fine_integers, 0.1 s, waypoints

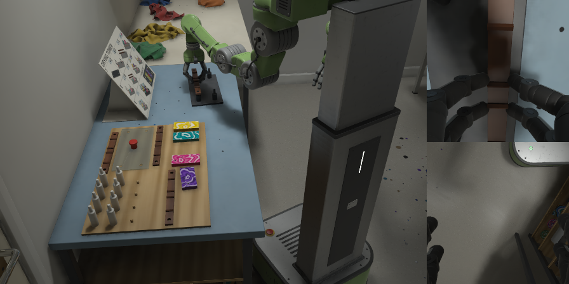R 337 -311 22, 0 0 -100, 0 100 0, 126, tips 18 -74 147, 18 74 147, -18 74 147, -18 -74 147. L 621 234 63, -1 0 -100, 36 93 0, 19, tips 18 18 146, 18 -17 146, -18 -17 145, -18 18 145. Base. Camera -884 898 887, 73 -36 -58, -47 -88 -5
33722,-31082,2245,-4,-31404,-14,12610,1843,-7382,14668,1842,7363,14674,-1842,7363,14674,-1842,-7364,14674,62148,23365,6334,-5674,-30747,10,1898,1832,1773,14577,1842,-1724,14613,-1842,-1740,14539,-1842,1765,14535,0,0,0

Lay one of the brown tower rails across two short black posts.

33762,-31078,2227,-2,-31408,-14,12610,1843,-7381,14669,1842,7362,14675,-1842,7362,14675,-1842,-7362,14675,62148,23365,5134,-5711,-30804,35,417,1826,1006,14313,1842,-615,14254,-1842,-643,14140,-1842,631,14135,-45,2,1
